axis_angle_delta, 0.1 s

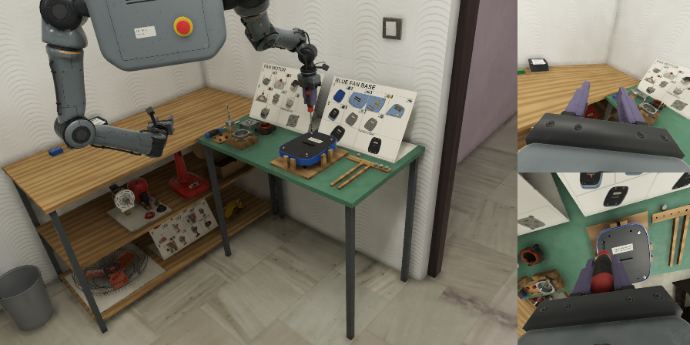R 504 -508 231, 0 0 -100, -85 -53 0, 30. L 458 118 272, 99 -8 -6, -8 -100 0, 50. Base. Camera -1214 -107 933, 86 -7 -51, -14 -98 -11

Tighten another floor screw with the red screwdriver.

right position: -0.1 0.0 0.4; rotation: 0.02 0.29 0.96 1.0; gripper: 0.0
left position: 0.0 0.0 0.0
base: 0.0 0.0 0.0
